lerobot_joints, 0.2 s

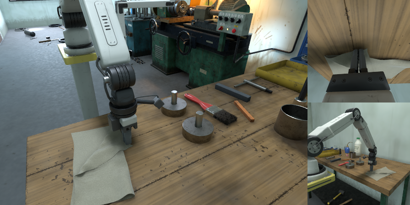R joints 0 53 87 0 40 88, 622 3 14, 0 0 -100, 100 3 0, 2. Camera 1017 -126 379, -75 41 -52, 49 87 -1
{"j1.pos": -0.3, "j2.pos": 53.1, "j3.pos": 87.0, "j4.pos": 0.0, "j5.pos": 40.1, "j6.pos": 88.4, "grip.pos": 3}

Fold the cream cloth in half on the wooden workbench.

{"j1.pos": -0.9, "j2.pos": 53.2, "j3.pos": 87.3, "j4.pos": 0.1, "j5.pos": 39.7, "j6.pos": 88.9, "grip.pos": 9}
